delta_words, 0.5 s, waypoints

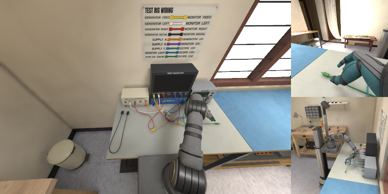R 517 641 417, 73 68 6, 8 0 -100, 20, tips 13 17 105, 13 62 105, 5 37 62. Base. Head -3 45. Camera 718, 0 71 71, 100 0 0

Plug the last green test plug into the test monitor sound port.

R right 8 down 15 near 3 cw 1 open 1t500500500i500500500m499500500 B500500500 E499500
